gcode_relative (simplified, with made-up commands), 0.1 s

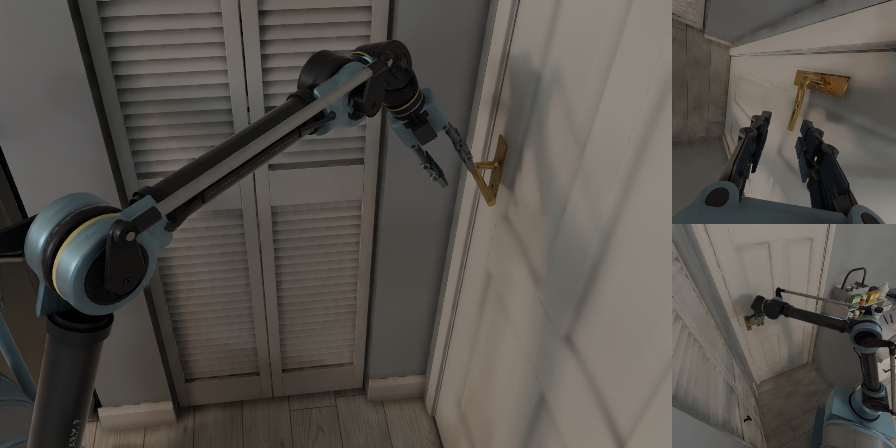R 408 856 1088, 41 41 -82, 58 58 57, 45. Camera 822 -53 1789, -45 61 -66, 80 61 1

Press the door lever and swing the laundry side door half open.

G91 G1 X9.4 Y10.3 Z-9.4
